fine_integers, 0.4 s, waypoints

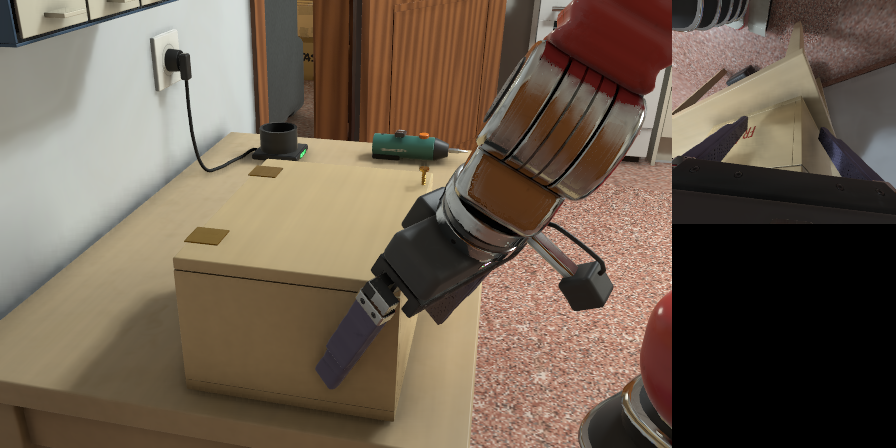R 246 432 65, 51 6 -86, -17 98 -3, 128. Camera -163 745 421, 77 -48 -43, -53 -85 0
24553,43217,6477,-2373,25956,242,12800

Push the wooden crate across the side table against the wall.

27426,43340,6361,-2382,25918,279,12800
